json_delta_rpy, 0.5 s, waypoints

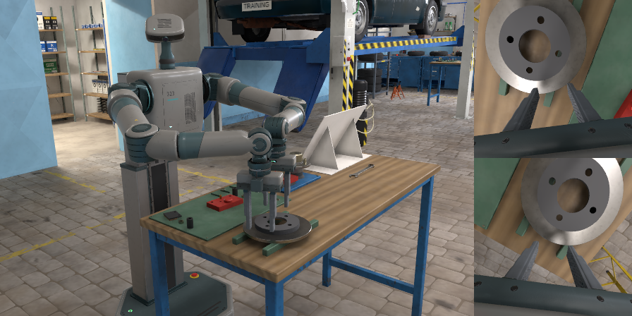R 733 -236 69, 0 0 -100, 91 41 0, 60. L 651 -50 67, 0 0 -100, -91 -41 0, 60. Base. Camera 1519 -1193 621, -65 71 -27, 74 67 -3

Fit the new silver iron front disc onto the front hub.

{"right": {"position": {"x": -3.2, "y": -2.8, "z": 1.7}, "rotation": {"roll": -0.1, "pitch": 0.0, "yaw": 0.0}}, "left": {"position": {"x": -3.2, "y": -2.9, "z": 2.0}, "rotation": {"roll": 0.2, "pitch": -0.3, "yaw": 0.0}}, "base": {"forward": 18.0, "left": 20.1, "turn_left": 0.0}}
